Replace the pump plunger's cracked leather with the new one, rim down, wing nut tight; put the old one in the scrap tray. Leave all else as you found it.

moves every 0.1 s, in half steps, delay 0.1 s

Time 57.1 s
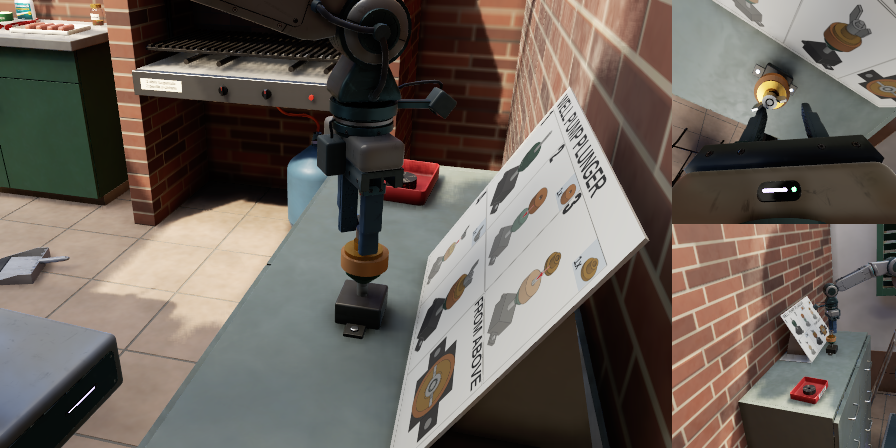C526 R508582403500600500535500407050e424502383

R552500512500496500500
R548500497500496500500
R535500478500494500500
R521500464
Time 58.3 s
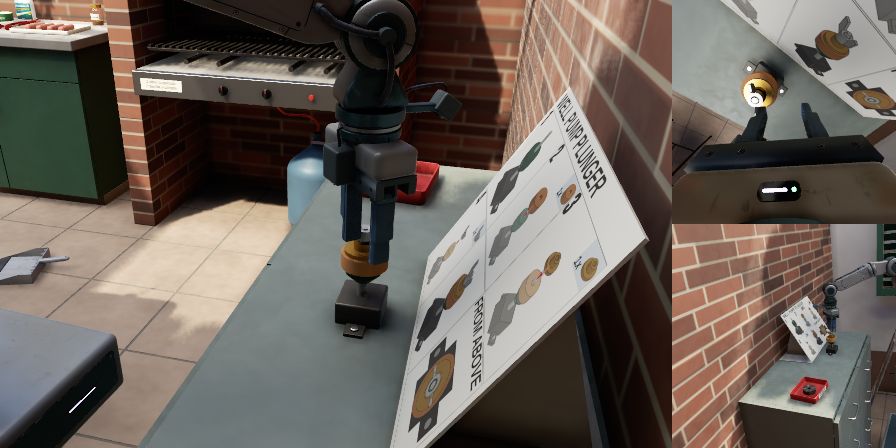C526 R509582399501600500546500411049e425502381

R513500545500494502500
R533500541500494500500
R547502531500494500500
R549502515
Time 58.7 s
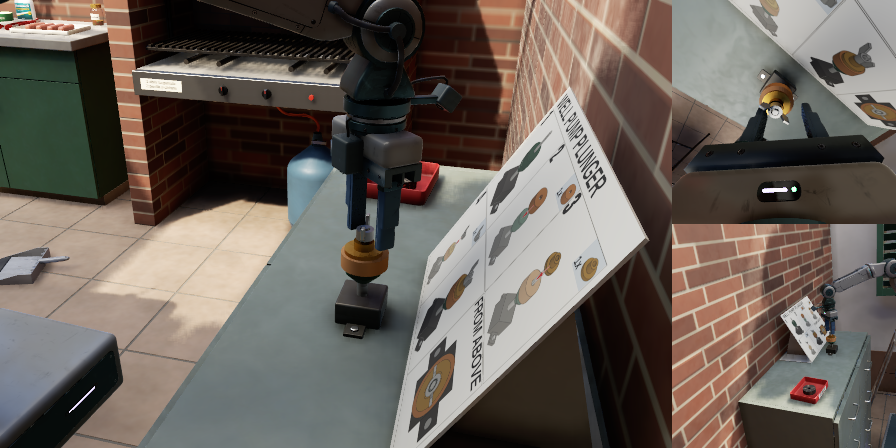C526 R513582407500600500550500414050e428504383

R545500493502496498500
R534500474502496498500
R514500461500496500500
R498500458500494500500
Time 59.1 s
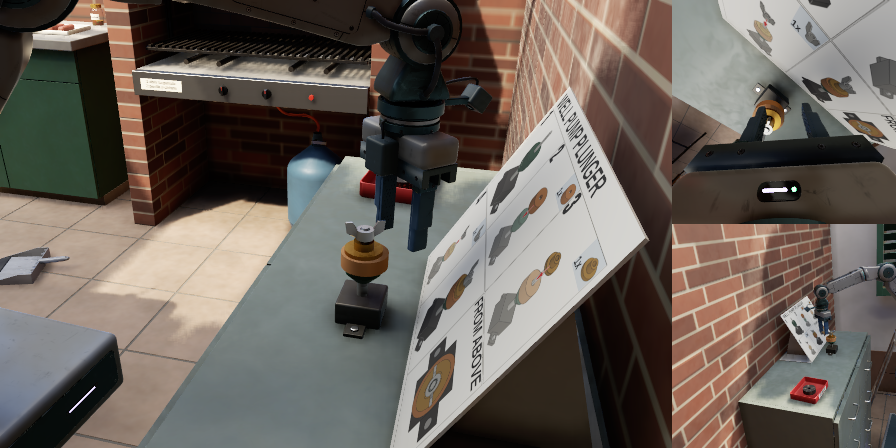C526 R520582406500600500553500415050e436508383

R478500461
R463500467500496498500
R455500483500494500500
R455500499500494500500
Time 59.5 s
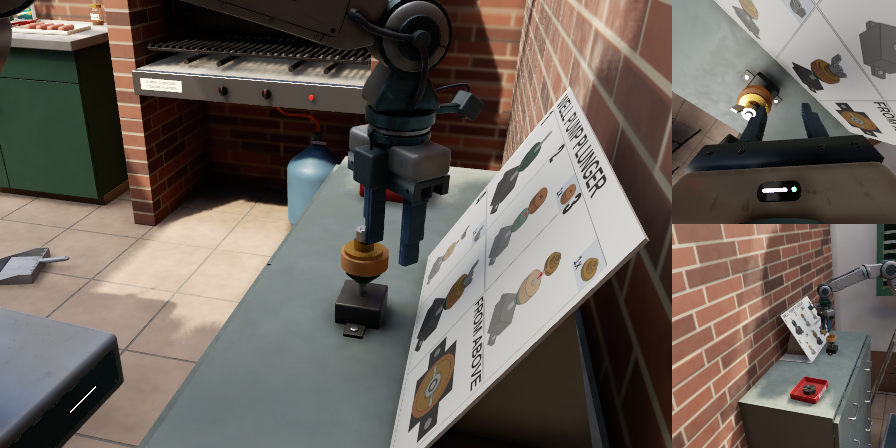C526 R517582398500600500556500417050e431506380

R465500520500494500500
R479500536500494500500
R499500543500494502500
R515500546500494502500
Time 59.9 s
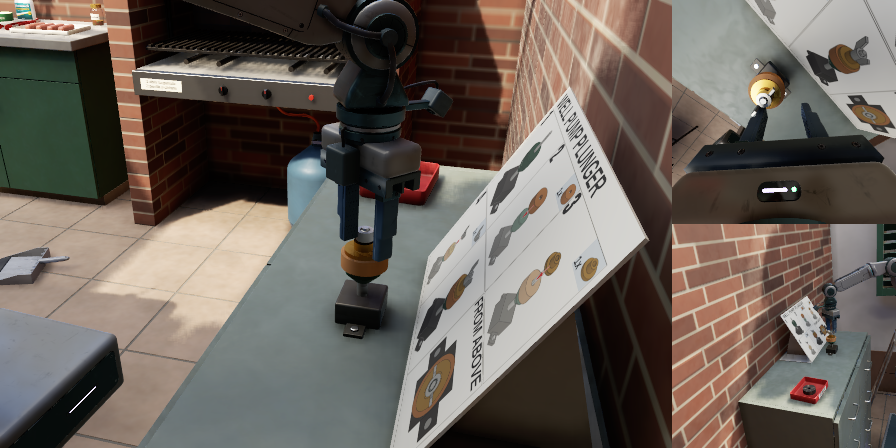C526 R510582402500600500560500420049e426502381

R537500543500494500500
R547500531500494500500
R548500511502496498500
R543502489502496498500
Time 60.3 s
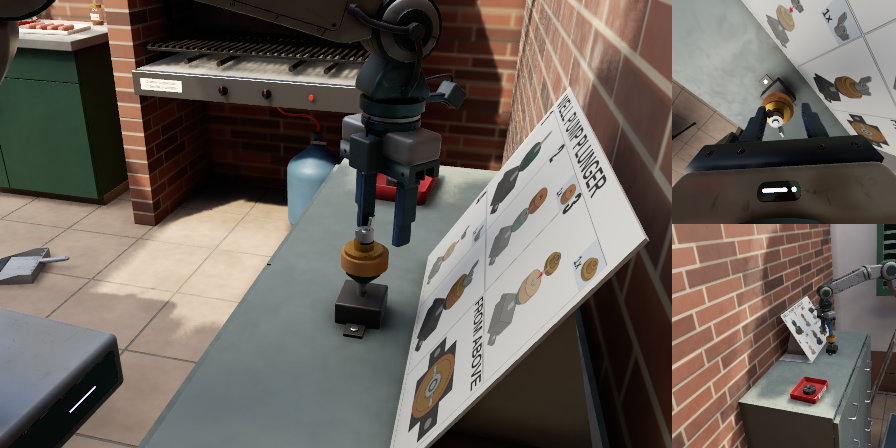C526 R517582409499600500564500423050e433506383

R528500471
R514500459500496500500
R493500455500494500500
R475500457
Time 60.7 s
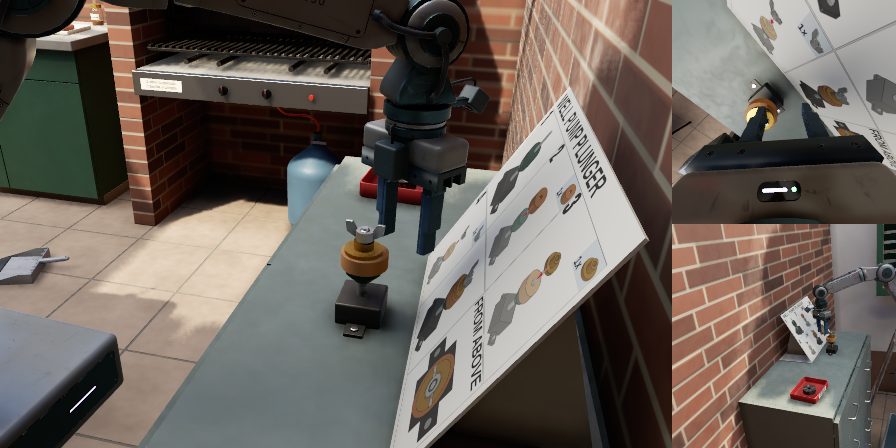C526 R522583403499600500566500425050e437509382

R461500472500496498500
R455500483500494500500
R458500502500494500500
R467500523498494500500
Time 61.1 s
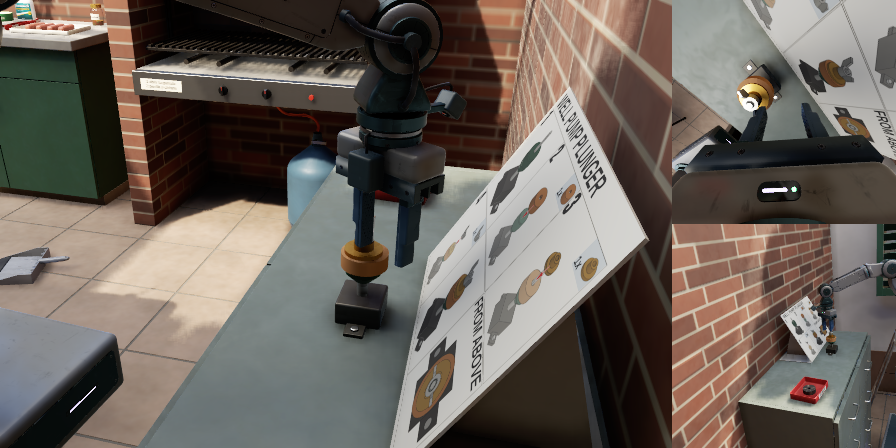C526 R515583398500600500568500427050e430505379

R484500539498494502500
R499500547500494502500
R522500547502494500500
R539500544500494500500
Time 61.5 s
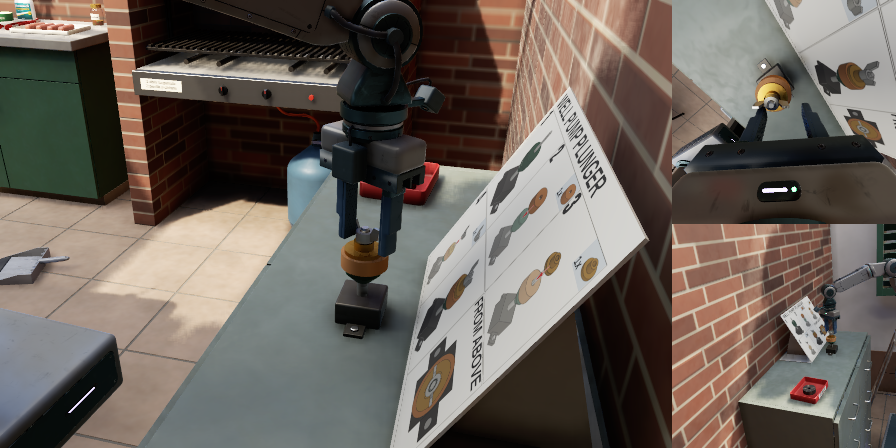C526 R511583405500600500572500430050e428504381

R547500527500494500500
R538500512
R501502504
R466504503
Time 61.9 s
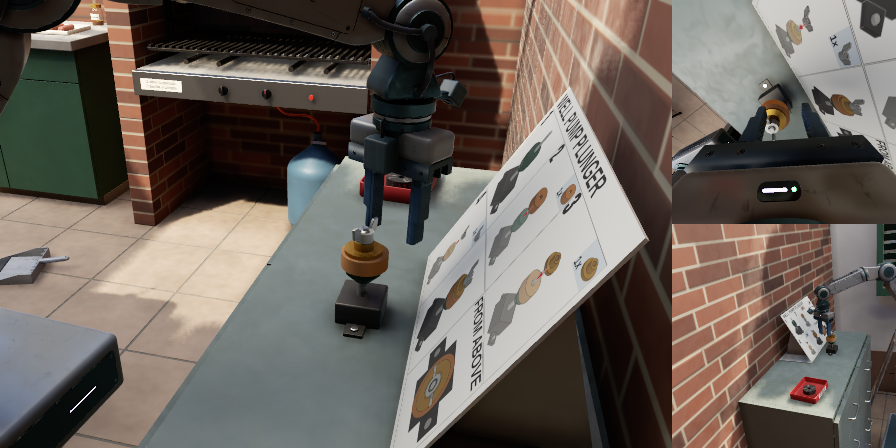C526 R519583410500600500574500433050e436508383

R457504499
R470504490
R484504490
R491500495
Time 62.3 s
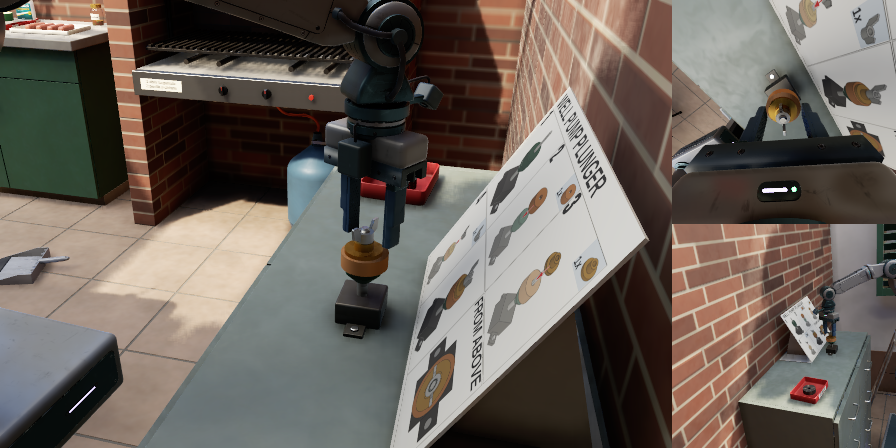C526 R512584409500600500574500433050e430505383

hold
hold
R502500500500498500460
R500500500500498500460
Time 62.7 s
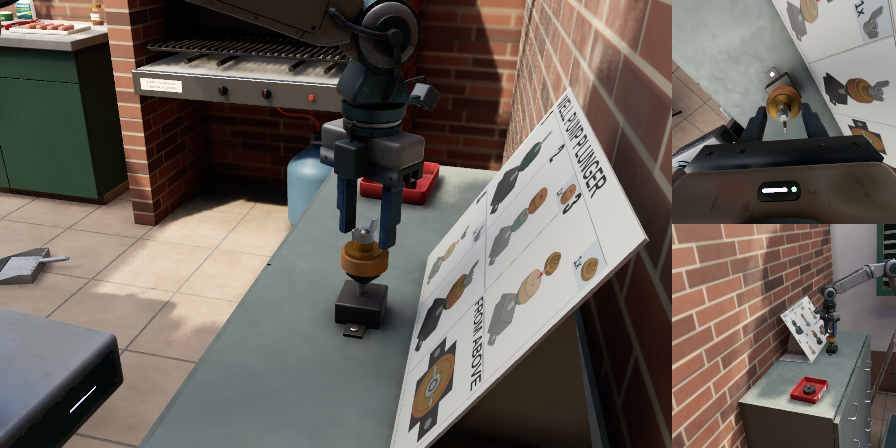C526 R511584409500600500574500433050e429504382

R500500500500500500460
hold
hold
R502500498500522500500
R502500498500554500500
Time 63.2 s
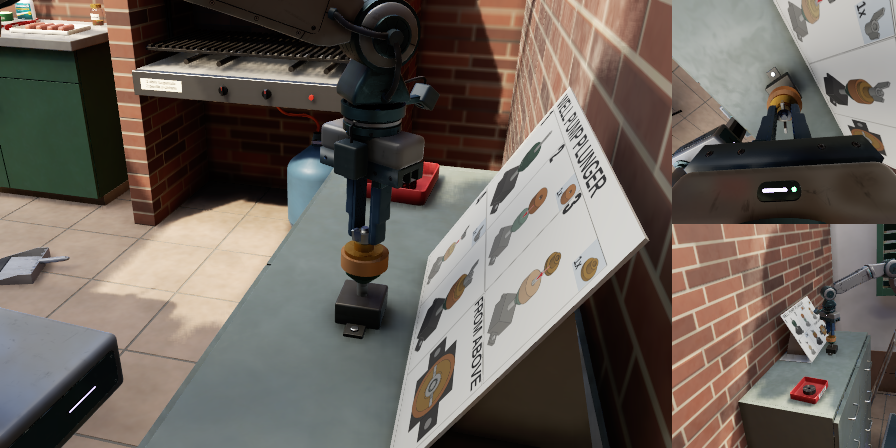C526 R511584409500600500574500433020e429504382

R502500498500580500500
R500500498500598500500
R500500500500602500500
R500500500500594500500
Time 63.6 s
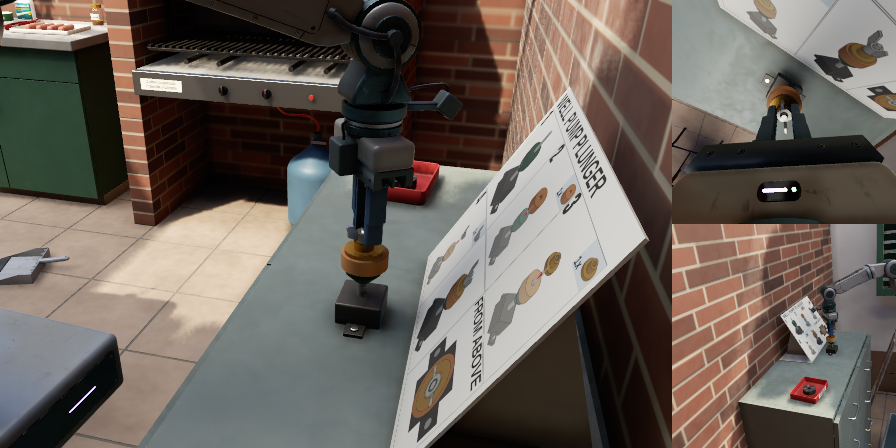C526 R511584409500600500528500404020e428504385

R500500500500584500500
R498500502500574500500
R498498502500568500500
R500498502500568500500
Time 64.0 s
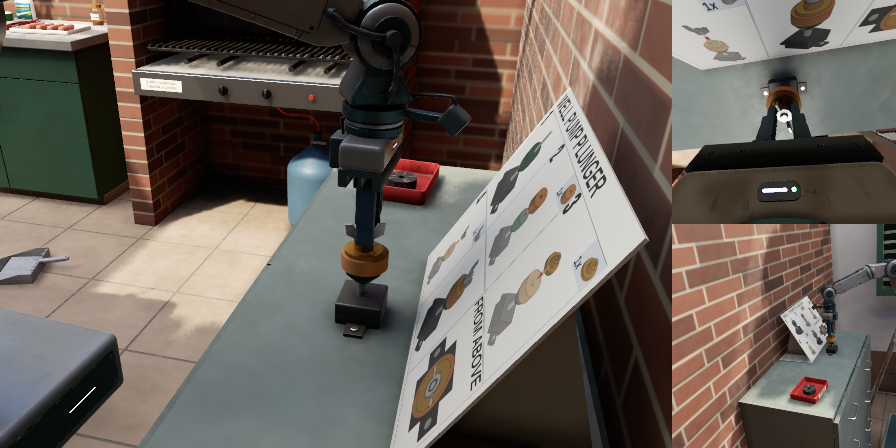C526 R511584409500600500466500406020e428504387

R501500504500556498500
R501500504500538498500
R503500504500528500500
R502500502502526500500
